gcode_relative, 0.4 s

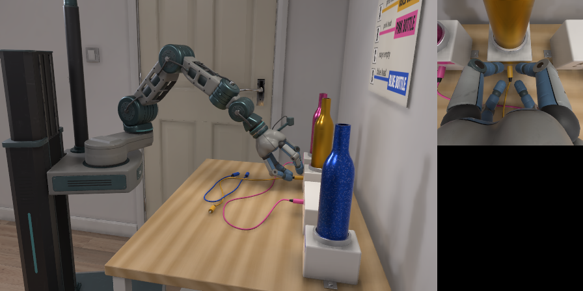R 678 -178 56, 63 -24 -74, -74 -48 -47, 38, tips 0 -30 159, 28 0 158, 0 27 157, -27 0 158. Base. Camera 298 -1216 409, 12 96 -24, 99 -12 2

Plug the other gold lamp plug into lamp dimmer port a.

G91 G1 X-53.3 Y-5.2 Z25.0 A0.4 B0.4 C-5.9 S33.4
M100 (thumb) 0.0 5.7 -1.0
M100 (index) -4.4 0.0 -1.3
M100 (middle) 0.0 -1.0 -0.1
